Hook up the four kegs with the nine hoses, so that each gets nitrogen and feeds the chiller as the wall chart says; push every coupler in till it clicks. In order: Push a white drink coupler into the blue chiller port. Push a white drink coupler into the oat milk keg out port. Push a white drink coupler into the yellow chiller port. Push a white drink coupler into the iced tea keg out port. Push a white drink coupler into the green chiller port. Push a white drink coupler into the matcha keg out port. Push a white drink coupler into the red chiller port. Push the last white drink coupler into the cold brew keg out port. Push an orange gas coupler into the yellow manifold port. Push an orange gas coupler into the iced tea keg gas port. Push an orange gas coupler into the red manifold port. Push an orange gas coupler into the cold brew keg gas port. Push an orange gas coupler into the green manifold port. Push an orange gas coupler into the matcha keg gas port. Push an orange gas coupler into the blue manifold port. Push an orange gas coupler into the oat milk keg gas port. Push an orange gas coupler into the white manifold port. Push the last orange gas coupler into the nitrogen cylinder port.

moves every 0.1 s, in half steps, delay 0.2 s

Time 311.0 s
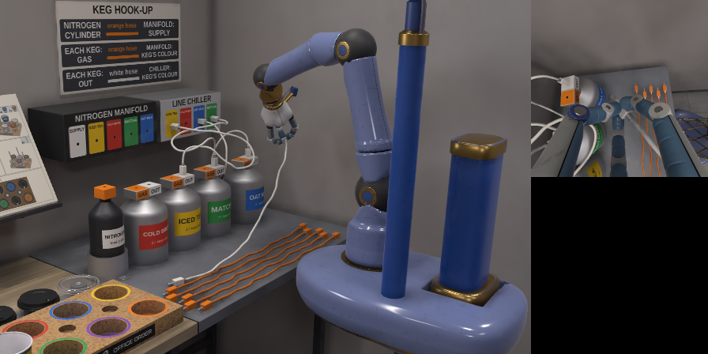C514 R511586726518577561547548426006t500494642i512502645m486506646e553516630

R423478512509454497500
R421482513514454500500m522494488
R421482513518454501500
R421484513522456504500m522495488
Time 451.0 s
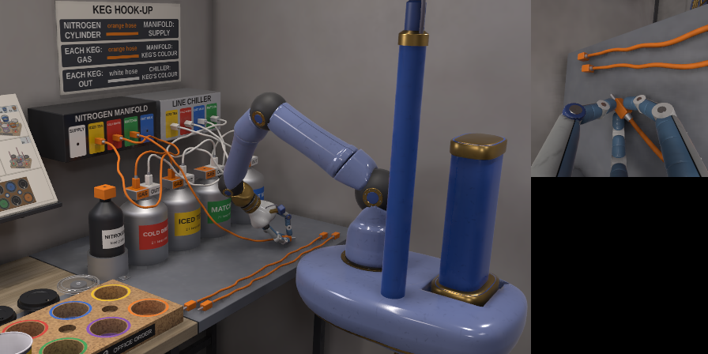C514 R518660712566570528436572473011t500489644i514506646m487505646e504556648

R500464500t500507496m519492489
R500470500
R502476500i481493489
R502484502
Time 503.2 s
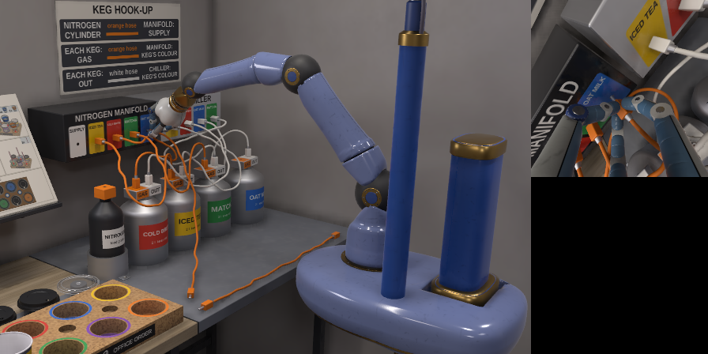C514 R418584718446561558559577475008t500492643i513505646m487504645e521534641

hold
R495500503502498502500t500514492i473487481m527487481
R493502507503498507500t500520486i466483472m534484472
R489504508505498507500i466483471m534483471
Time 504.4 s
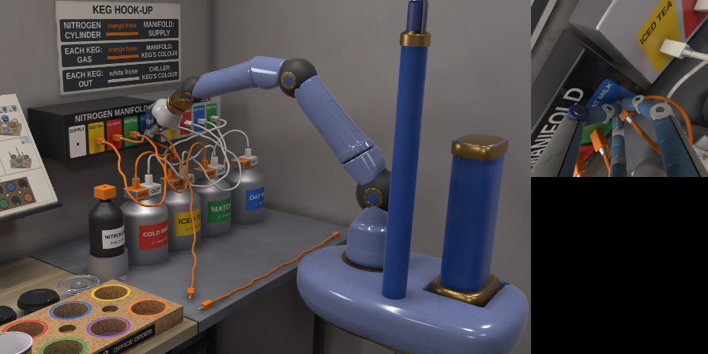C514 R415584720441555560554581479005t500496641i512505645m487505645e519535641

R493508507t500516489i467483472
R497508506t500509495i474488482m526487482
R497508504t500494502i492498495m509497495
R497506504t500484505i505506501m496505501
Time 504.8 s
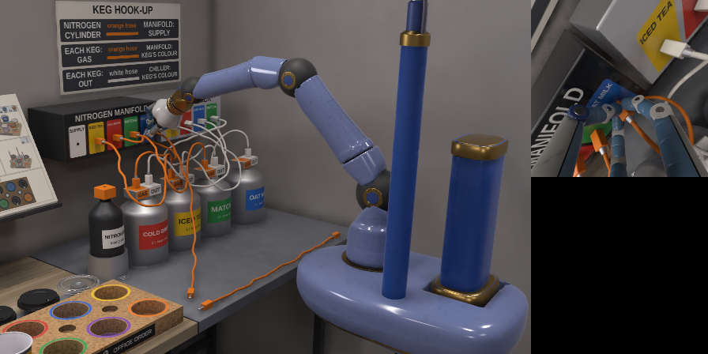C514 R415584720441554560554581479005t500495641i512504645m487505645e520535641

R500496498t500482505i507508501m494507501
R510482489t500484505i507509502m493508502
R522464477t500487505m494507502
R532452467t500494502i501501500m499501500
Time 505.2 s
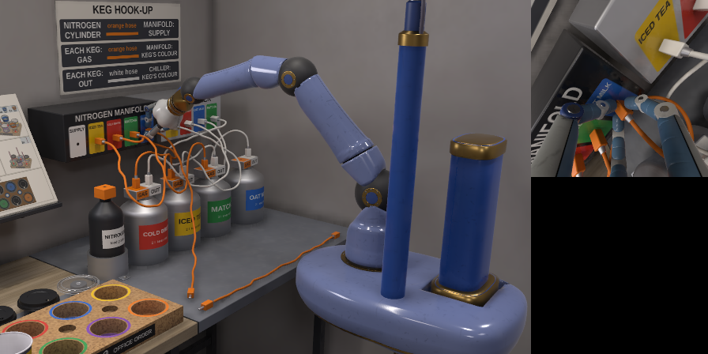C514 R416584719441555560554581479019t500485644i517509646m483509646e520534640

R544438456t500505499i494496498m506496498
R553432448t500513495i486491494m514491494
R564454429494502499500t500502499i500499500m501499500
R571488412484506499500t500505498i495496498m506497498
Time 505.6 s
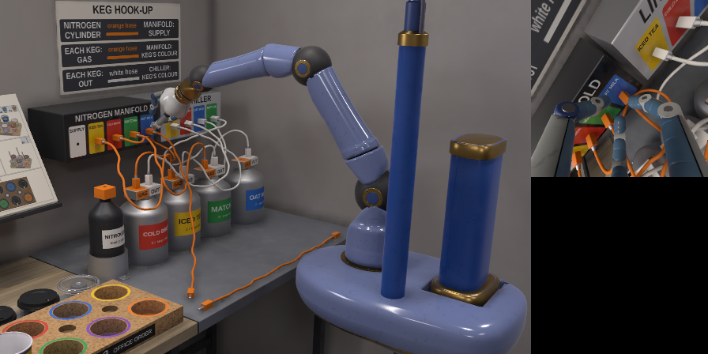C514 R423573712441554560554582479025t500479646i517511646m483510646e528527635

R570506404468512497500t500495502i506503503m494504503
R565510409456516495500t500497502
R558510420449520492500
R550508427447522489500m497501501
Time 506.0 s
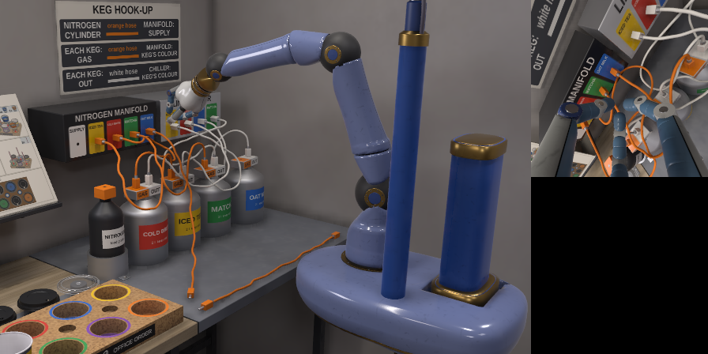C514 R440570692445565553551576460020t500481646i515509645m485509646e546517624

R546506430447524487500
R545506432450526486500
R545506434450528484500
R543506436452528484500
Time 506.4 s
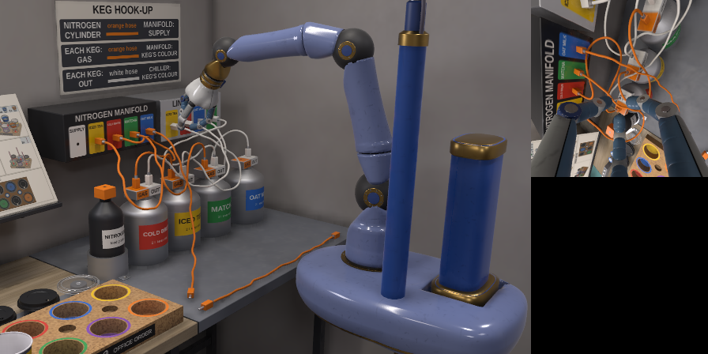C514 R450572677458584534546552428024t500479647i517510646m482510646e551516623

R543508438454530484500
R543508438454532484500
R543508438456534483500
R543508436459536481500
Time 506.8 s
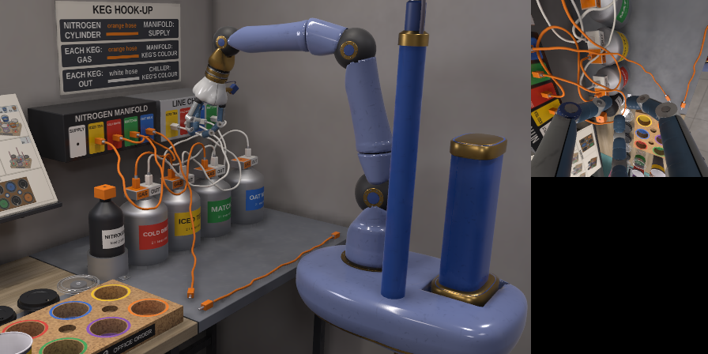C514 R460574663472595513531522407024t500479647i517510646m482510646e551516623

R541516434460538481500
R539526433460538481500
R529544436462540484500
R516560438466544486500
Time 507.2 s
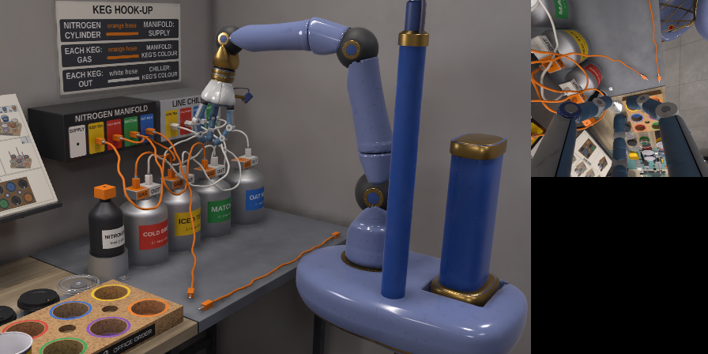C514 R468577651483598495509496400024t500479647i517510646m482510646e552516622

R503574446466544484500
R491582458467542480500
R483584469467538476500e439518516
R482584471468536472500
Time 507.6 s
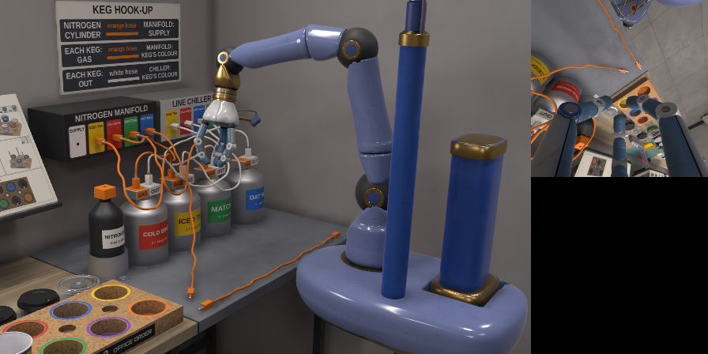C514 R470592637489596473473471408024t500479647i517510646m482510646e550516623

R483584469469534469500
R481588469467532466500
R479592466469530465500
R478598464471530465500
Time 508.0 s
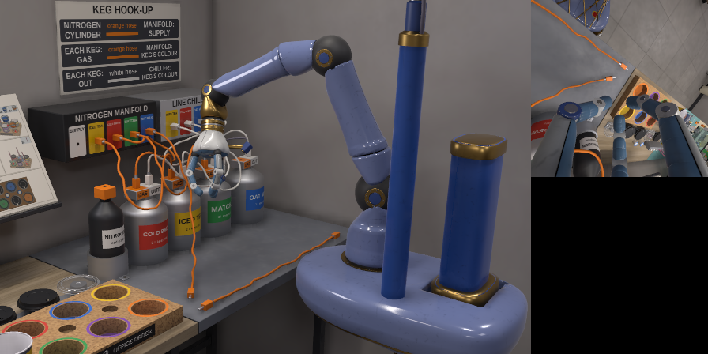C514 R466610630501588453444461426024t500479647i517510646m482510646e533523628

R476606464475526468500
R473616469479522470500
R468618485489512482500
R465612500
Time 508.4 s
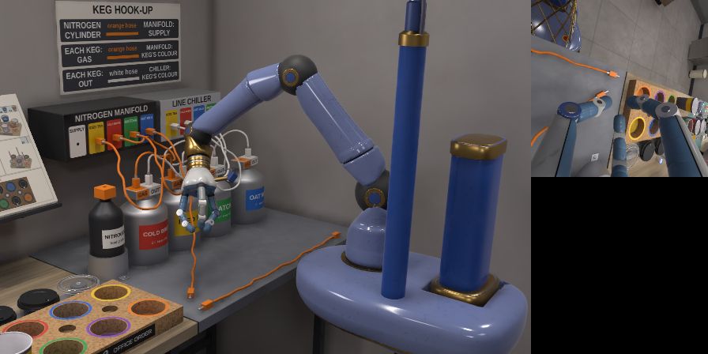C514 R462629623510578438425465444024t500479647i517510646m482510646e519533633

R472586510500502502500e453560515
R480554511
R489524506
hold
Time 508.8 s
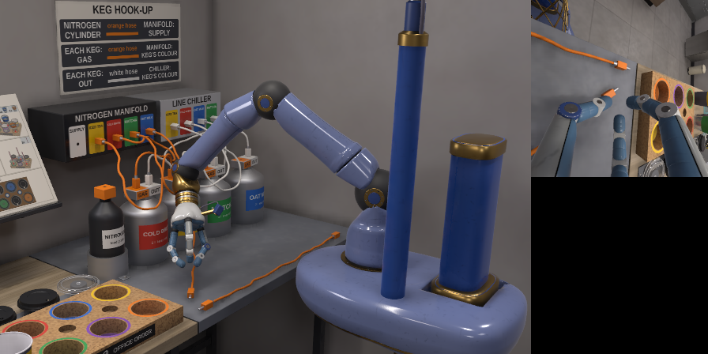C514 R456650623513575435421468448024t500479647i517510646m482510646e504550639

R500500502
hold
R502500500
R503508492498506502500
R507518485494512501500
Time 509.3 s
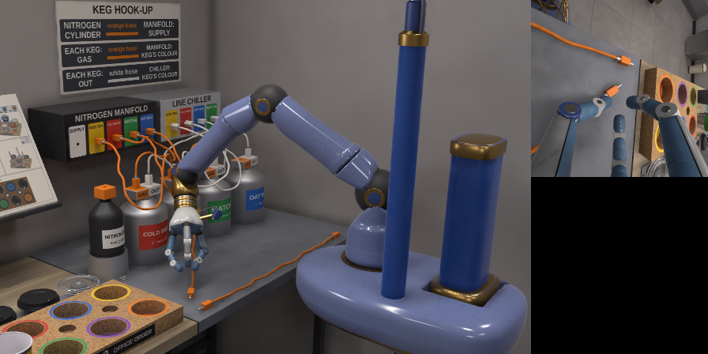C514 R455651624512575435421468448024t500479647i517510646m482510646e504551639

R511526482490516500500
R511528480490516500500
R510530477494512499500
R509530479
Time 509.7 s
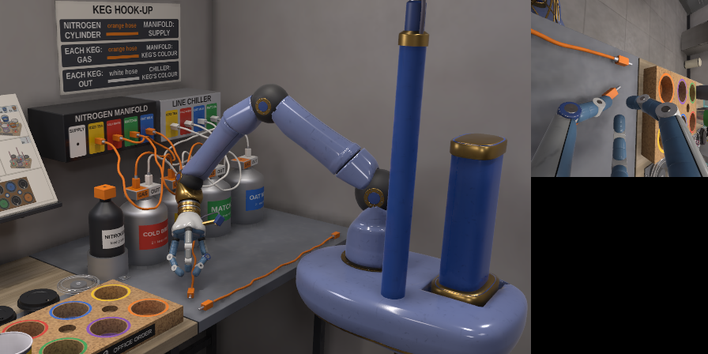C514 R456654621507573432418465455024t500479647i517510646m482510646e504551641

R505528485
R503524492
R500518498
R500512500
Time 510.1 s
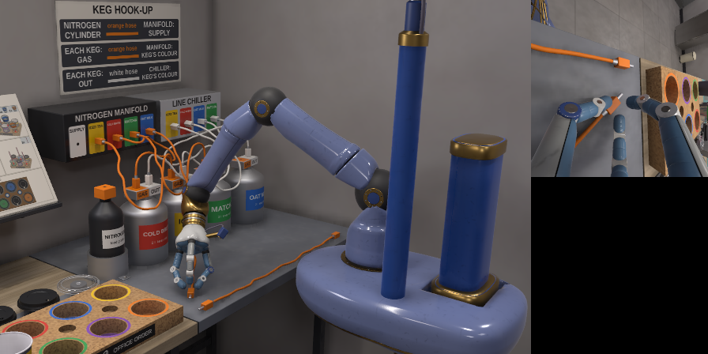C514 R458661617504571429415465460024t500479647i517510646m482510646e502554642

R500508500
R500506500
hold
hold
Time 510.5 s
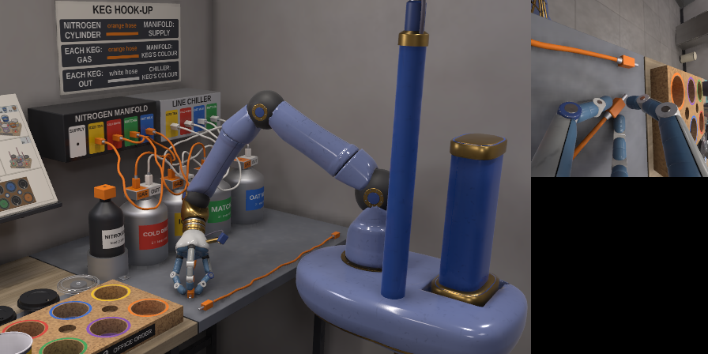C514 R458664616504571429415465460024t500480646i517510646m482510646e502555642

hold
Rt500498501
R500502500500500502500t500497501
R500500500
hold
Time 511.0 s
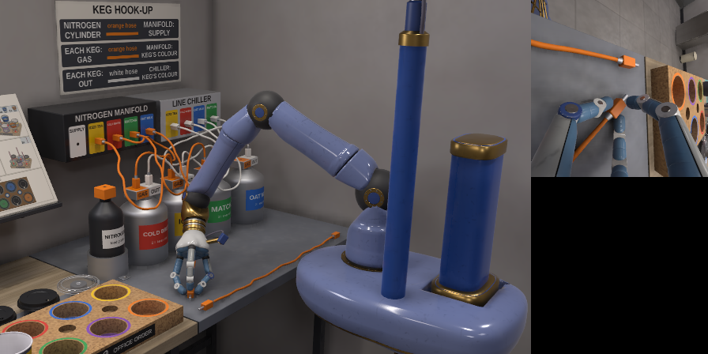C514 R458664616504571429415465460023t500481646i517510646m482510646e502555642

Rt500497501
R500500502t500503501i497498500m504498500
hold
Rt500504500i496498500m504498500
Rt500504498i495497498m505497498
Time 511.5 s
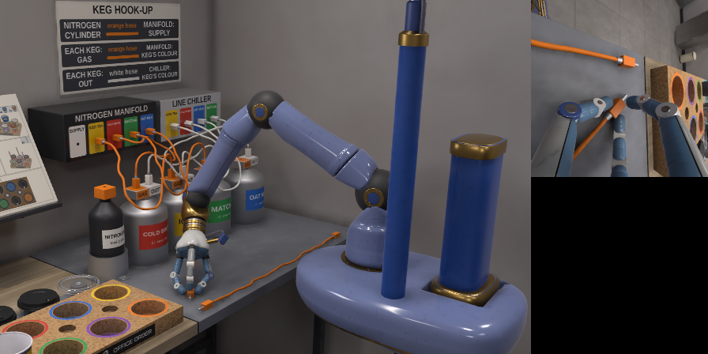C514 R458664617503571429416464460021t500481647i516509646m484509647e502555642

Rt500508496i491495495m510494494
Rt500506497i494497496m508495495
Ri496498498m506494497
Rt500506498i498499500m506493497
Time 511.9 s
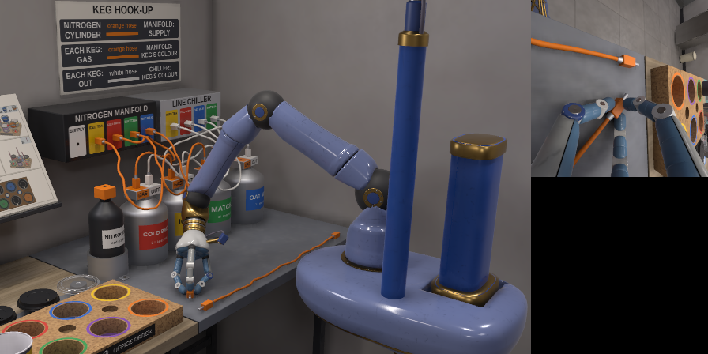C514 R458664617503571429416464460012t500484646i509505643m488509646e502555642

R500496500t500509496i496498498m508491495
R500488500t500510495i494497497m510490493
R500478500t500511495i493496496m511489493
R500466500m512488492
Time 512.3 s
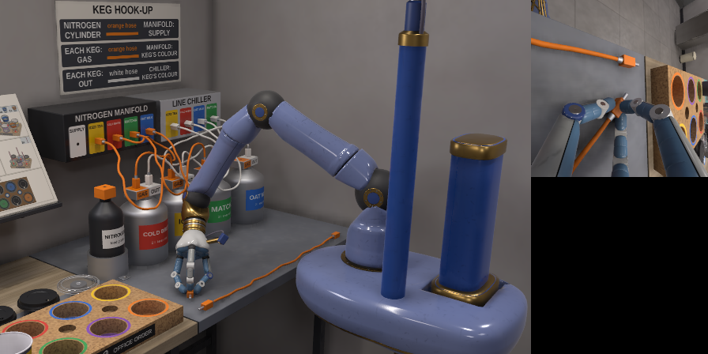C514 R458663617503571429416464460010t500485646i507504643m488509646e502555642

R500460500t500511495i495497497
R502462500i496498498m512488492
R500468500
R500472500
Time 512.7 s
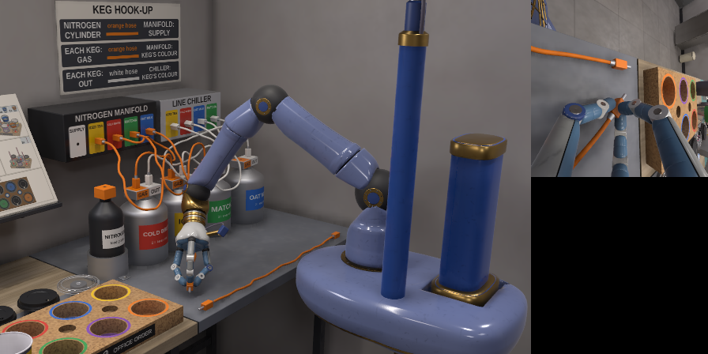C514 R458656617503571429416464460008t500485646i505503642m488509646e505550641

R500478500i497498498m511487491
hold
hold
R500500500
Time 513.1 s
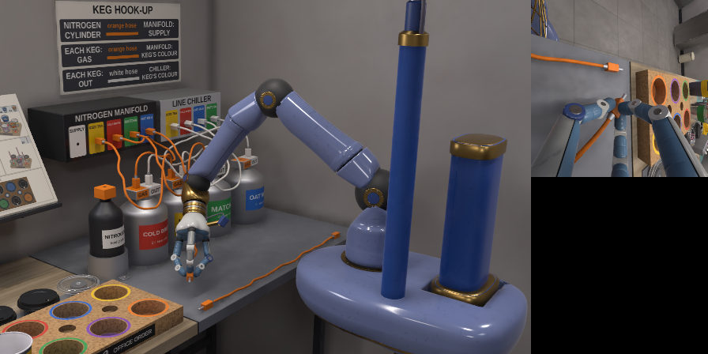C514 R458651617503571429416464460008t500485646i505503642m487508646e507547640

Rm511486492
R505490507
R515472521e513482496
R526450539502498500500t500512494i498499500
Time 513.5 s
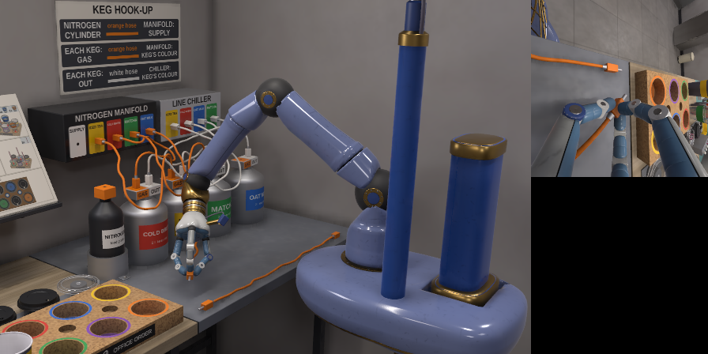C514 R458651617503571429416464460008t500485646i505503641m487508646e507547640

R536430551508498503500i497498499m512485491
R543418562513496506500t500514492i495497497m514484489
R545414562519496507500t499516491i494496495m516483487
R544416564521496507500t499517490i493495495m517483486
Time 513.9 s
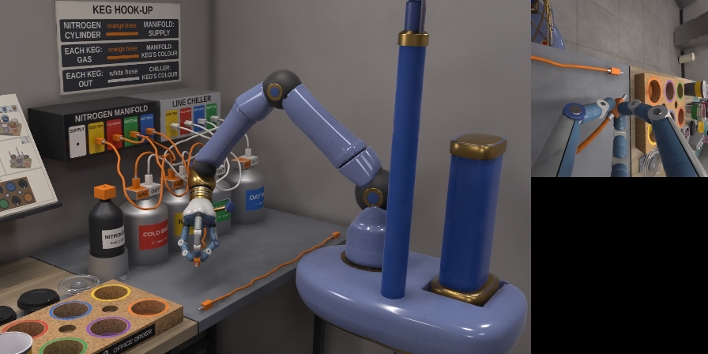C514 R464640625502573432416464459008t500485646i505503642m487507646e516537639

R545416562523494508500t499517491
R544414564527492510500t499517491i494496497
R545414562529492511500
R545414562529494509500
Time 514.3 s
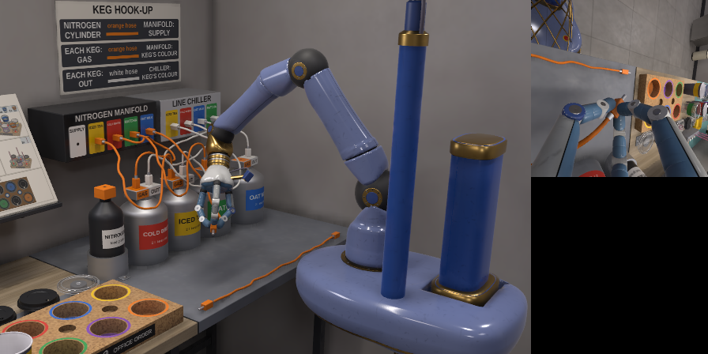C514 R473622639498583444420465451007t500485646i504502641m487507646e532525635

R543414562529494509500
R543414562531492509500t499517490i496497497m517482486
R545414562533490509500
R542418568533490507500
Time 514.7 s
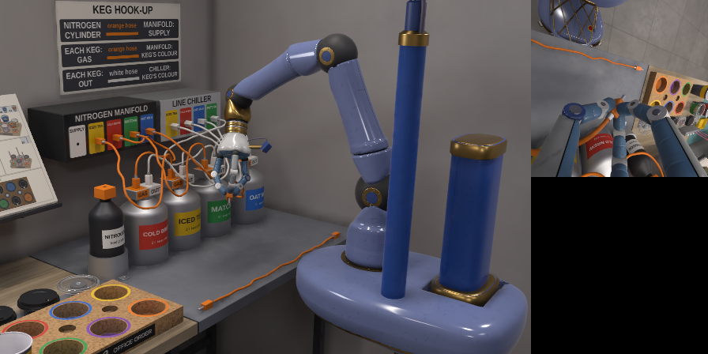C514 R482605652493592462425470441007t500485646i504502641m487507646e547518628

R532428576532492505500t499517491
R520444588532492505500
R510460601534490505500t499517491i497497498
R501474608533490507500
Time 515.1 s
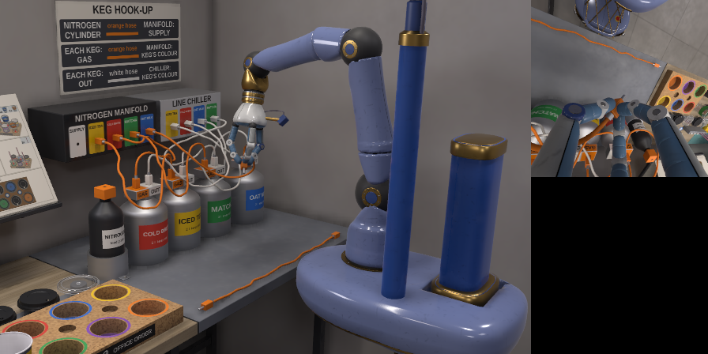C514 R490589667489598482430480431007t500485646i504502641m487507646e556515625

R494482610537492510500
R492486610537492510500
R492486610539492510500t499517491i498497499m518481486
R492488612537494510500
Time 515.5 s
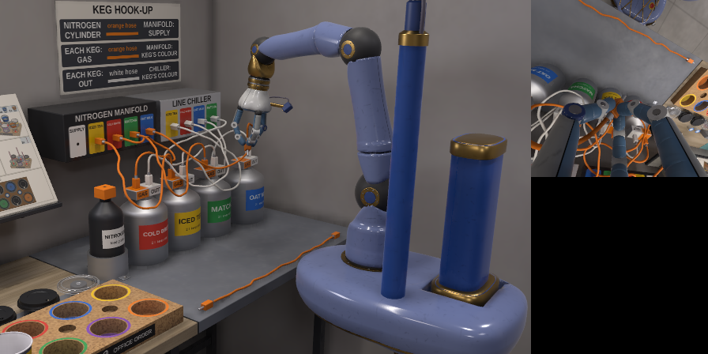C514 R490584690484599505436494424007t500485646i504502641m487507646e554516628

R492488612535494508500t499517491
R492486612533494507500t499517491i499498499m517482486
R492486612532494505500t499517491
R492488612530494505500t499517490m517481485
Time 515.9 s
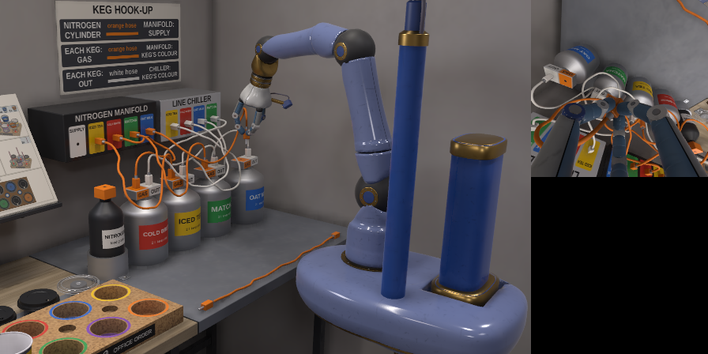C514 R488581713478594527440509421007t500485646i504502641m487507646e550518633

R492488612528494505500t499517490
R492488612526496504500t499517491i499498500e466526545
R492490614524496504500t499517491i500499500m516481486e463532553
R489510606518498503500t498517491
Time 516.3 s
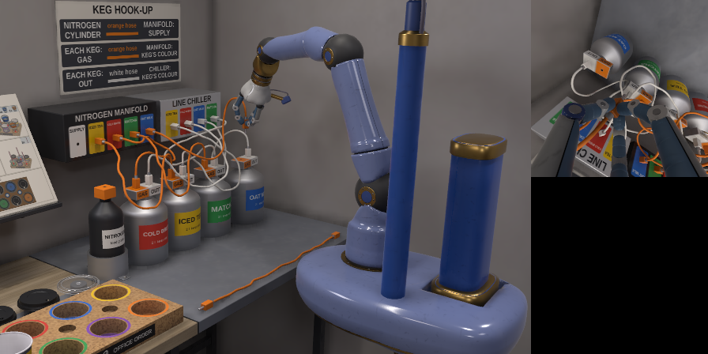C514 R487578737474586543443522421007t500484646i504502641m487507646e544522642

R489542589t498517491
R489576565t498517491
R488598535t498517491
R490596515t498517491
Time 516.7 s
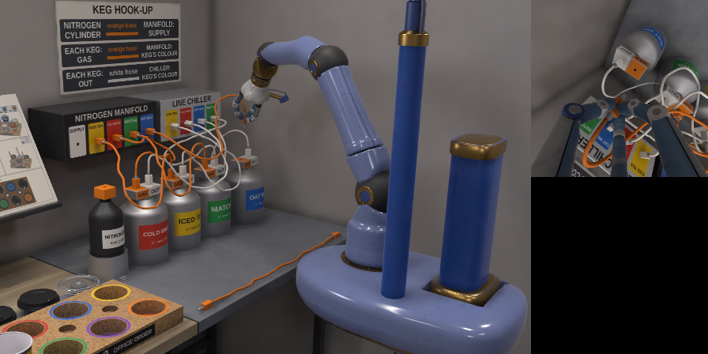C514 R485583757473582550444529422007t500485646i505502641m487507646e537531654

R493572503t498517491m516482486
R496544501t498517491
R498518500t498515492i501500501m515483488
Rt499512494i504501503m511487491
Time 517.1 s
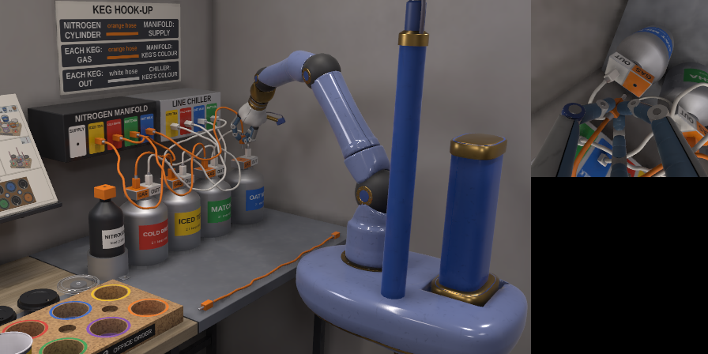C514 R483599760472582550444529422007t500485646i505502642m487507646e535533657

Rt499512494m512487491
Rt499514493i503501501m513486490
Rt499511495i495499497m511490493
Rt499509496i497500498m508491495
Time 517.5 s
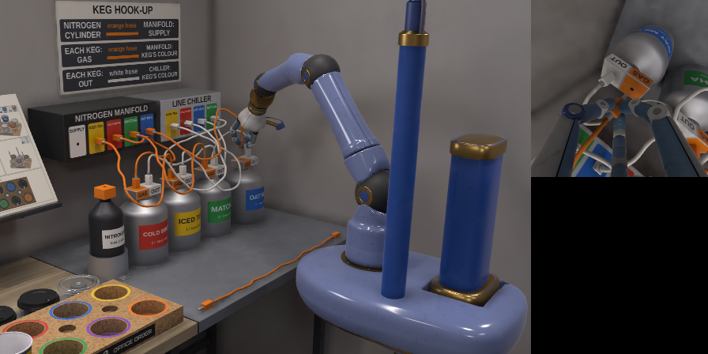C514 R483601760472582551444529423010t500485646i508503644m487507646e535534657

Rt499508496i500502500m507490495
Rt499510495i500500499m509489493
Rt499512494i498499498m511487492
Ri495498497m511488492
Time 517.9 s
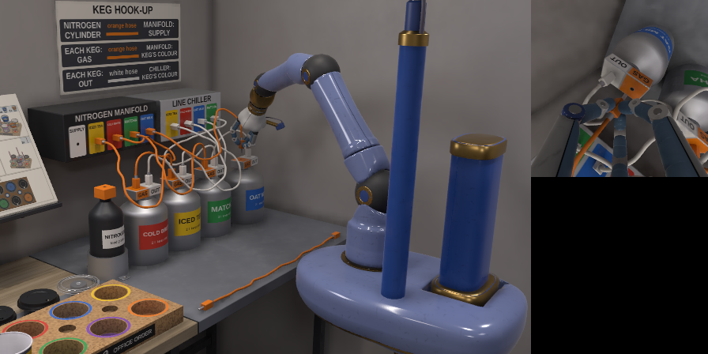C514 R483601760472582551444529423009t500485646i507504643m487508646e535534657

Rt499509496i501501501m507490495
R500502500502500500500t499511495i499500500m510488493
R500508498504500503500t499513494i497498499m512486491
R499514496505500505500t499513494
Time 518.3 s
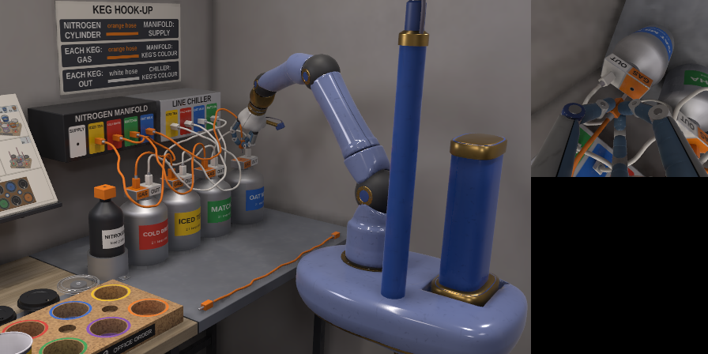C514 R483601760472582551444529423008t500485646i506503642m488508646e535534657

R498514498505500505500t499512494
R498514498505500505500t499512494
R500514498503500505500
R500510498504500503500
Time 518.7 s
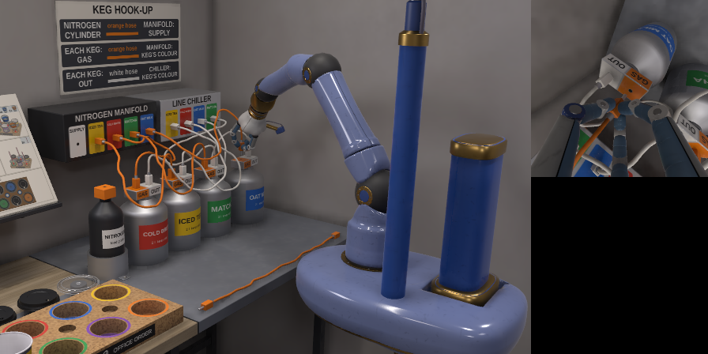C514 R482604760470579554443530424008t500485646i505503642m487508646e536533657

R500508498
hold
R500502500500500502500
R500500500
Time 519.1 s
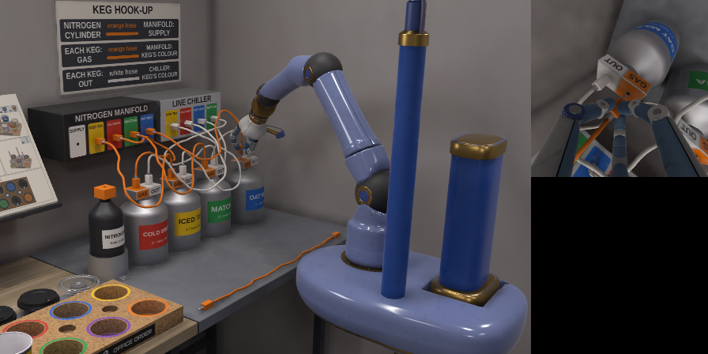C514 R482606760468577555442531424008t500485646i505503642m487508646e536532656

hold
hold
hold
hold
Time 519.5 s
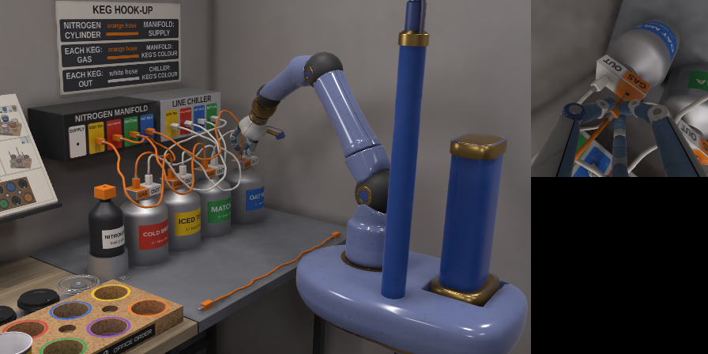C514 R482606760468577555442530424008t500485646i505503642m487508646e537532657

R500500500497500495500t499513493i498498498m511486491
R498500498493500493500
R498502498
R502506500498500498500
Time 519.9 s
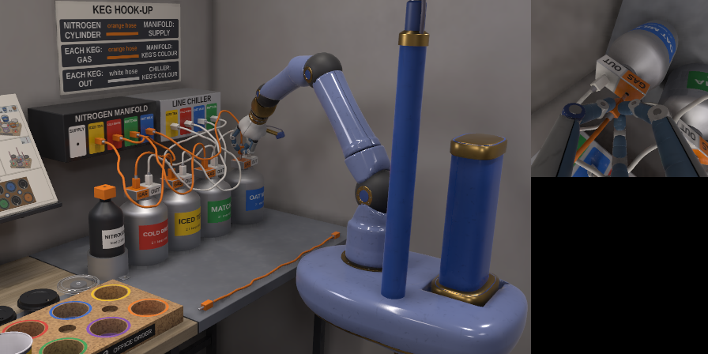C514 R482606760470579553443530423008t500485646i505503642m487508646e536533657

R502508500
R500510500
hold
R500504500t499514493m512485490
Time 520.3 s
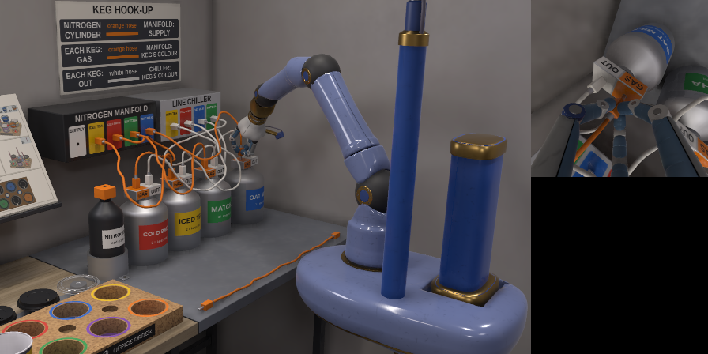C514 R482608760470580553443530423008t500485646i505502641m487508646e535533657

Rt499515492i496497498m514484489
Rt499517491i494496496m516483487
Rt499520488i489494493m521480483
R500506502498500498500t499524485i485491489m525478478
R498510502496500497500t499525484i485491488m526478477
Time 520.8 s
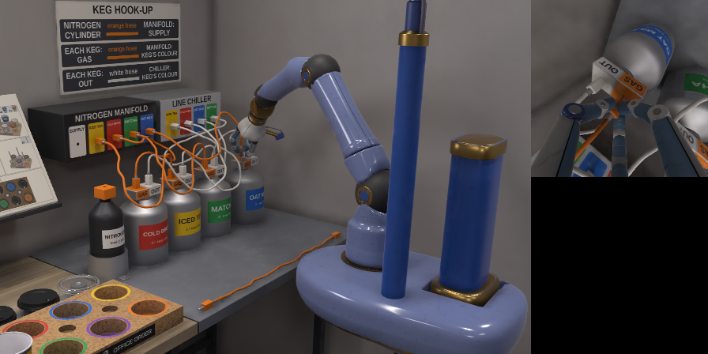C514 R482608760470580553443530423007t500485646i505502641m487507646e535534657

R497514504496500497500t499525485i485491488
R497516504496500497500t499525485
R497516504496500497500
R498518502496500497500t499524485
